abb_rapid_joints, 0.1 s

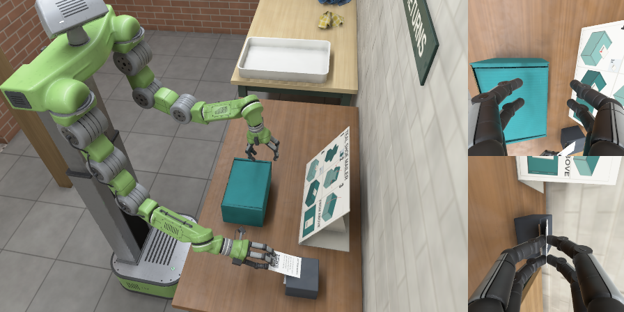R joints 18 11 -2 79 58 -29 -47, 701 -311 105, 95 4 -31, 31 2 95, 0, tips 18 -4 146, 18 7 146, -18 6 146, -18 -5 145. L joints -12 9 56 49 131 129 -35, 611 95 200, 21 0 -98, 98 1 21, 75, tips 18 46 146, 18 -45 147, -18 -45 146, -18 45 147. Torso joints 772. Base. Camera 779 -924 1305, -19 66 -73, 97 22 -6
T_ROB_R: MoveAbsJ [17.9,11.4,-2.3,78.8,58.1,-29.5,-46.9], vmax, fine, tool0;
T_ROB_R: g_MoveTo 0.0;
T_ROB_R: Set_thumb [18.4,-4.4,146.0];
T_ROB_R: Set_index [18.4,6.9,146.2];
T_ROB_R: Set_middle [-18.4,6.4,145.7];
T_ROB_R: Set_ring [-18.4,-5.1,145.1];
T_ROB_L: MoveAbsJ [-12.0,9.0,56.1,49.4,131.3,128.8,-34.6], vmax, fine, tool0;
T_ROB_L: g_MoveTo 75.1;
T_ROB_L: Set_thumb [18.4,45.9,146.2];
T_ROB_L: Set_index [18.4,-45.3,146.9];
T_ROB_L: Set_middle [-18.4,-44.9,146.5];
T_ROB_L: Set_ring [-18.4,45.2,146.9];
Set_torso [771.6];
Set_base [0.0,0.0,0.0];

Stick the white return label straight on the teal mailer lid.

T_ROB_R: MoveAbsJ [13.0,4.0,3.5,88.0,41.0,-32.1,-26.4], vmax, fine, tool0;
T_ROB_R: g_MoveTo 0.5;
T_ROB_R: Set_thumb [18.5,5.5,140.6];
T_ROB_R: Set_index [18.4,-8.9,138.6];
T_ROB_R: Set_middle [-18.4,-8.2,138.3];
T_ROB_R: Set_ring [-18.4,7.1,139.0];
T_ROB_L: MoveAbsJ [-12.0,9.4,55.7,49.1,131.5,128.4,-34.4], vmax, fine, tool0;
T_ROB_L: g_MoveTo 75.5;
T_ROB_L: Set_index [18.4,-45.9,146.8];
T_ROB_L: Set_middle [-18.4,-44.7,146.5];
T_ROB_L: Set_ring [-18.4,45.5,146.9];
Set_base [-0.2,0.0,0.0];
